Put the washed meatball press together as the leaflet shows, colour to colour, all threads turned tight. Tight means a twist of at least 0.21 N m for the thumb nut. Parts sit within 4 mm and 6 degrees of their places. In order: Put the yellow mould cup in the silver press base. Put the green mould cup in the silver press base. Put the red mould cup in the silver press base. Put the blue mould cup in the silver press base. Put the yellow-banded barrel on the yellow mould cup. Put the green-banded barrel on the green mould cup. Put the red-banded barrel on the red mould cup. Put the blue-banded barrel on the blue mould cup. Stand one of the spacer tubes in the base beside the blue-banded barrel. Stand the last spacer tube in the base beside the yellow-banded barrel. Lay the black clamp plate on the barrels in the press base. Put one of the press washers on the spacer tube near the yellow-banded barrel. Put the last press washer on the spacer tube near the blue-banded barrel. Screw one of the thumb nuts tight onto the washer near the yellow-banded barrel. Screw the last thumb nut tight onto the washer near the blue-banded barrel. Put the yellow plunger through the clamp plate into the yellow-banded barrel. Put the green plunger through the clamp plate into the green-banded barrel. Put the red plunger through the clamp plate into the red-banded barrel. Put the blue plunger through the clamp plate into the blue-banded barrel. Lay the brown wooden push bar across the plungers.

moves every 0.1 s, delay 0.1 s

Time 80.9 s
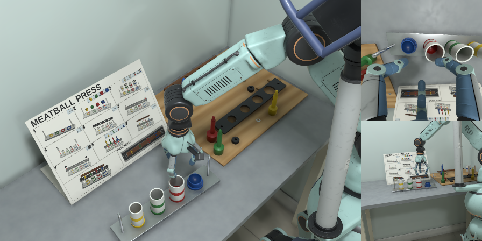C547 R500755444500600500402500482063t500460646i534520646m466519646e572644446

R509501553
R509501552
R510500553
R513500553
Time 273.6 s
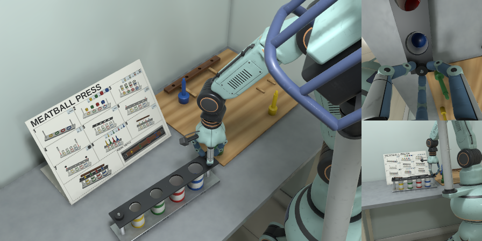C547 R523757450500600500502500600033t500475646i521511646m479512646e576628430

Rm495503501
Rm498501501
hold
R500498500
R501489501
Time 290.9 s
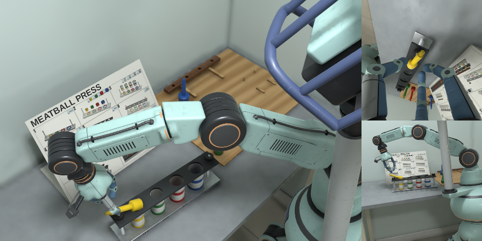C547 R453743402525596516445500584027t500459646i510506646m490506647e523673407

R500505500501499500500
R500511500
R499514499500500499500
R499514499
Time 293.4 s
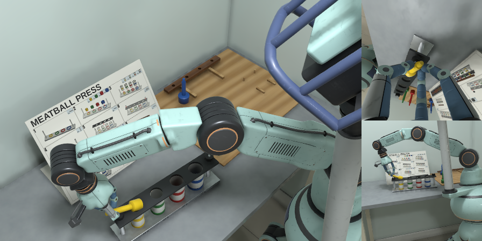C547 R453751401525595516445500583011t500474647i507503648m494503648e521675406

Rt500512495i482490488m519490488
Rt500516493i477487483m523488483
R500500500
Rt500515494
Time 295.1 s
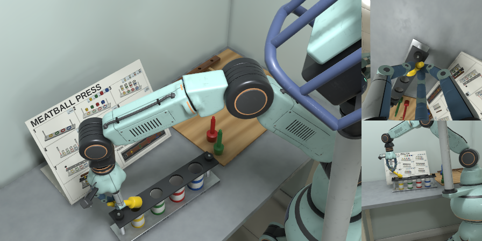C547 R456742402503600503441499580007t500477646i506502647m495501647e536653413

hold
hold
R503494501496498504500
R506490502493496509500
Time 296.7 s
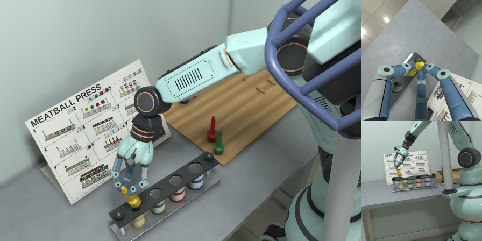C547 R464734407465582455421501562007t500477646i506502647m495501647e559635428

R504501506491495507500
R504501506491495506500
R503502506492495505500
R502502505493495505500
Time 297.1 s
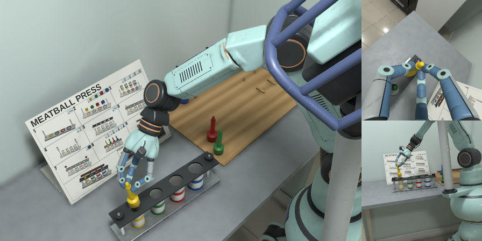C547 R466734409461572442417501556007t500477646i506502647m495501647e558637432

R502502504494496504500
R502502504495498503500
R501501502497499502500
R500500501
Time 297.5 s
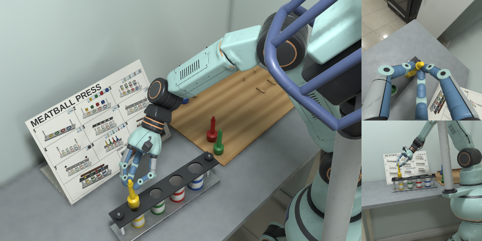C547 R467735411461565435415501552007t500477646i506502647m495501647e556638434

hold
hold
hold
R501504500501500500500
R502509501502500500500
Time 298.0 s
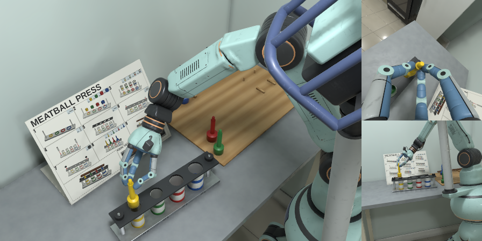C547 R467736411461565435414500552007t500477646i506502647m495501647e556639434

R502510501
R502509500501500500500
R500506500
R499504500
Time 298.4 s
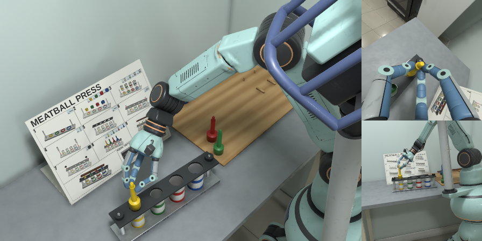C547 R468739411461566436414499552007t500477646i506502647m495501647e555639435

R500502500
R501501499
R502501499
R502501500
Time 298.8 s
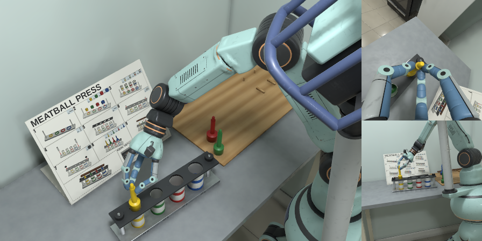C547 R468740411461566436414499552007t500477646i506502647m495501647e554640435

R500501502
R499501502
R499502500
hold
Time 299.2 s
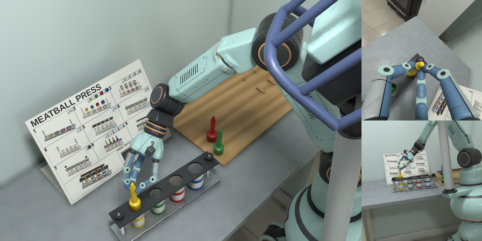C547 R468740411461566436414499552007t500477646i506502647m495501647e554640435

R500502499
hold
R500501500
hold
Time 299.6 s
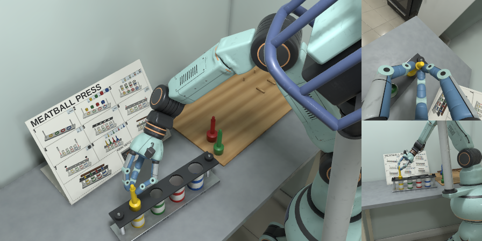C547 R468741411461566436414499552007t500477646i506502647m495501647e553640435

hold
R500501500
hold
R500502500
hold
R500502500
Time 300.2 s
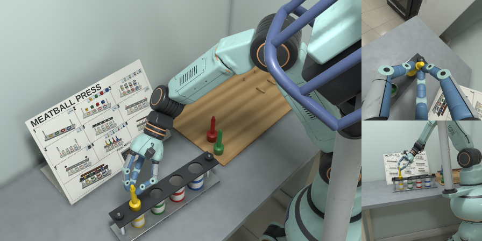C547 R468742411461566436414499552007t500477646i506502647m495501647e553641435

R501502500
R500503500
hold
R500502500
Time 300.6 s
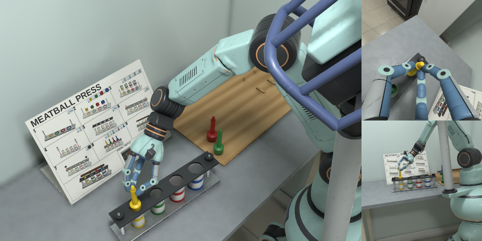C547 R468743411461566436414499552007t500477646i506502647m495501647e553641435

R500501500
hold
hold
R500505500
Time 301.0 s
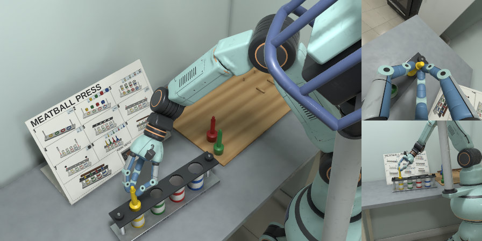C547 R467743411461566436414499552007t500477646i506502647m495501647e552641435

R500511500
R500516500
R500519501
R500517501
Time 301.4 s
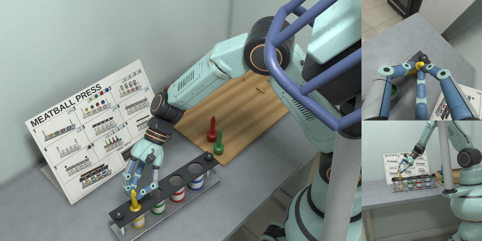C547 R468750411461566436414499551007t500477646i506502647m495501647e549644436

R500512500
R500508500
R500506500
hold
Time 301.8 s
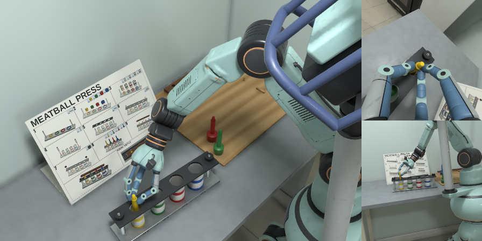C547 R468754411461566436414499552007t500477646i506502647m495501647e547646437

hold
hold
R500501500
R500503500
hold
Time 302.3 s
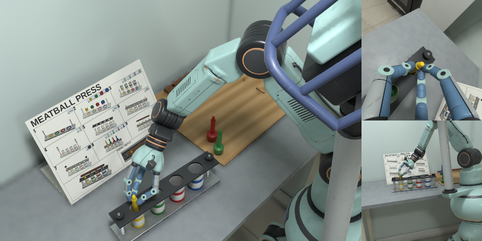C547 R468754411461566436414499552007t500477646i506502647m496501647e546646437

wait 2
Rt500507497i488494493m512494493
Rt500501500i499500500m501500500
R499501500t500498500i502501500m498501500
Rt500496500i503502500m497502500
Rt500489500i512507499m487508499
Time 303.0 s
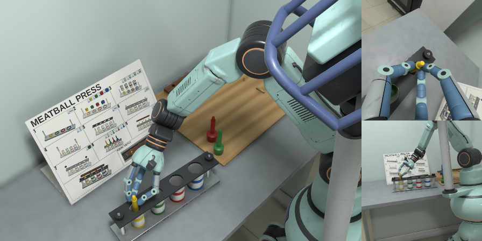C547 R468754411461566436414499552011t500475646i508503648m494502648e546647437

Rt500484500i517511499m481512499
Rt500491500
Rt500500501
Rt500507501m496503500
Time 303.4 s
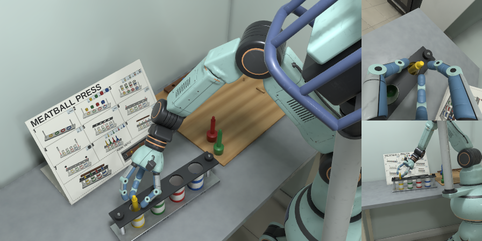C547 R467755411461566436414499552042t500461646i522512647m479511646e546647437

Rt500509501
R501498500
R503496500m498501501
R504494502
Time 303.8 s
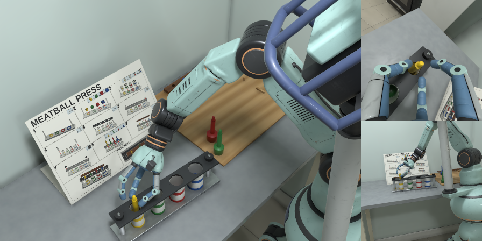C547 R468754411461566436414499552042t500470647i525514647m475514646e547646437

R504492503m499500500
R505488506
R507481510m501500500
R513478517503500498500
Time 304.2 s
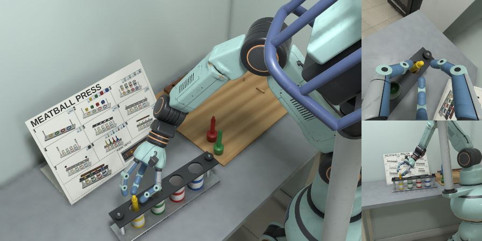C547 R470750413461566436414499552042t500471647i525515647m474515647e551643437

R522478525508501496500
R527480529511502493500
R529485530512502491500
R528488530514502491500
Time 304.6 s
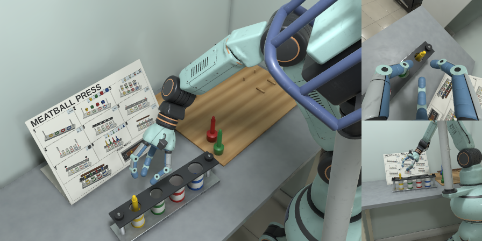C547 R479741424464575445415499553042t500471647i525515647m475515647e564634435

R528491529514502490500
R527494526514502490500
R526497525514502490500
R526499525514502490500
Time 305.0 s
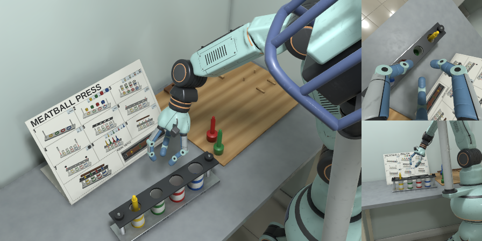C547 R492737437473589462417499556042t500471647i525515647m475515647e573629432

R526501525513502490500
R528504526513502490500
R529507526514502489500
R530508528514502489500
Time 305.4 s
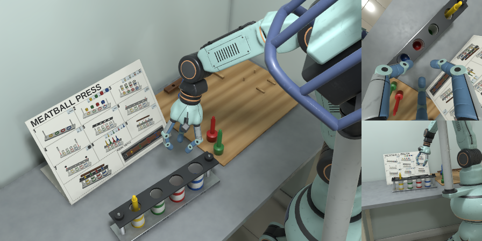C547 R504738448485597480419499558042t500471647i525515647m475515647e578627430

R534509531514502490500
R536510533511501491500
R538510534507501494500
R536509533504501497500
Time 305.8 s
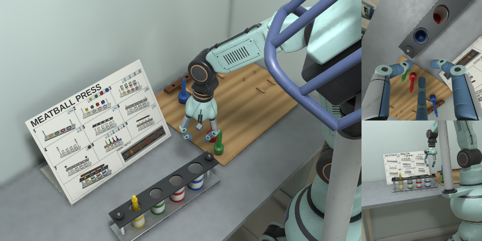C547 R517742460497600496420500560042t500471647i525515647m475515647e580627430

R533508529
R526507523
R518505518501500499500
R511503511
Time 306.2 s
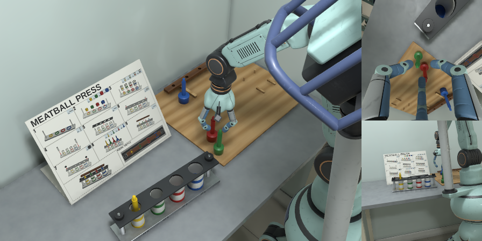C547 R531745474499600499420500560042t500471647i525515647m475515647e583626432

R505502504
hold
hold
hold
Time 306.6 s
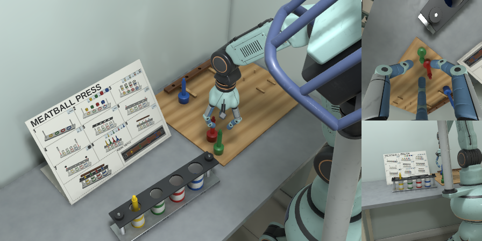C547 R533746476500600500420500560042t500471647i525515647m475515647e583626432

hold
R500507501
R500516501
R500524501
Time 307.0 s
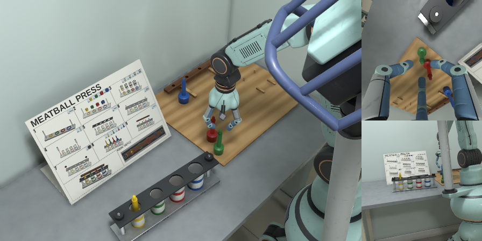C547 R534749476500600500420500560042t500471647i525515647m475515647e581627434

R500527501
R500525500
R500521500
R500514500
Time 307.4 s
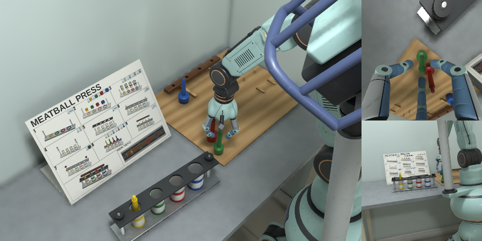C547 R533760476500600500420500560042t500471647i525515647m475515647e575630439

R500510500
hold
R500502500
hold
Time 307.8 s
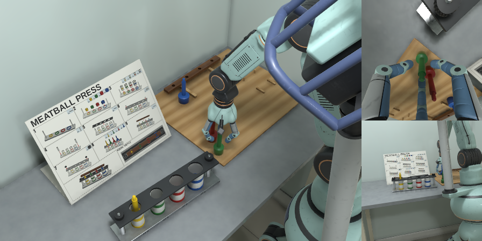C547 R533763476500600500420500560042t500471647i525515647m475515647e573631440

hold
Rt500507500i494497500m506496500
Rt500513500i489494500m511493500
Rt500514500i489494500m511493500
Rt500507499i490494499m506497499
Rt500505499i495497499m506497499
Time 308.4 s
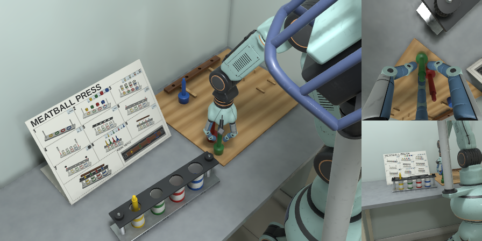C547 R533763476500600500420500560019t500484647i516509647m485509647e573631440

Rt500504498i497498498m504498498
Rt500509496i492495495m510494495
Rt500512494i487492492m514492492
R500498500t500510495i488493493m513492493
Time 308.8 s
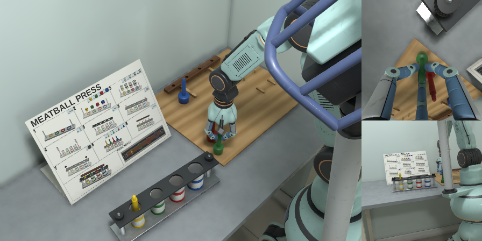C547 R533763476500600500420500560011t500487646i512507646m488507646e573631440

R500490500t500510495i488493493
R498481499m512492492
R489475495m513492492
R478472490i487493493
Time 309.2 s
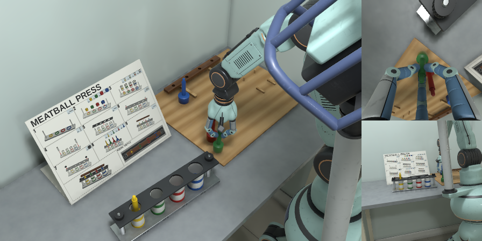C547 R533757476500600500420500560010t500487646i512507645m489507646e577629437

R468473486t500511495
R462475483t500512494i486492492m514491491
R460478478t500513493i484491490m516490490
R461479474499499500500
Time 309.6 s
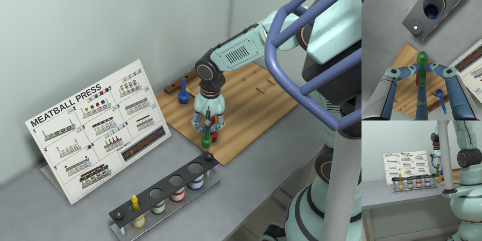C547 R518746469500600501420500560010t500488646i512507645m489507646e576629433

R464481469
R468484465
R470487461
R472489459
